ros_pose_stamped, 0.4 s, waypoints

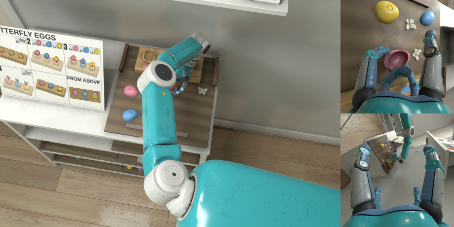R 426 -189 382, -9 95 -29, 90 20 38, 126, tips 0 -73 123, 72 0 123, 0 72 123, -72 0 123. L 478 375 51, -51 35 -79, -64 46 62, 45, tips 0 76 123, 29 0 125, 0 17 79, -27 0 125. Base. Camera -126 234 1221, 39 9 -92, 26 -97 1
right_pose: {position: {x: 0.4260, y: -0.1891, z: 0.3823}, orientation: {x: -0.409, y: -0.692, z: -0.482, w: 0.348}}
right_gripper: {position: 0.1261}
right_thumb: {thumb_x: 0.0000, thumb_y: -0.0726, thumb_z: 0.1232}
right_index: {index_x: 0.0724, index_y: 0.0000, index_z: 0.1233}
right_middle: {middle_x: 0.0000, middle_y: 0.0724, middle_z: 0.1233}
right_ring: {ring_x: -0.0724, ring_y: 0.0000, ring_z: 0.1233}
left_pose: {position: {x: 0.4779, y: 0.3753, z: 0.0507}, orientation: {x: 0.433, y: -0.840, z: -0.287, w: 0.158}}
left_gripper: {position: 0.0453}
left_thumb: {thumb_x: 0.0000, thumb_y: 0.0758, thumb_z: 0.1226}
left_index: {index_x: 0.0289, index_y: 0.0000, index_z: 0.1253}
left_middle: {middle_x: 0.0000, middle_y: 0.0171, middle_z: 0.0791}
left_ring: {ring_x: -0.0274, ring_y: 0.0000, ring_z: 0.1249}
base: {forward: 0.0000, left: 0.0000, turn_left: 0.000}

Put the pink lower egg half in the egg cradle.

right_pose: {position: {x: 0.4256, y: -0.1890, z: 0.3822}, orientation: {x: -0.409, y: -0.692, z: -0.482, w: 0.348}}
left_pose: {position: {x: 0.4772, y: 0.3752, z: 0.0651}, orientation: {x: 0.433, y: -0.840, z: -0.287, w: 0.159}}
left_gripper: {position: 0.0454}
left_index: {index_x: 0.0194, index_y: 0.0000, index_z: 0.1224}
left_middle: {middle_x: 0.0000, middle_y: 0.0172, middle_z: 0.0794}
left_ring: {ring_x: -0.0167, ring_y: 0.0000, ring_z: 0.1219}
base: {forward: -0.0001, left: 0.0000, turn_left: 0.000}
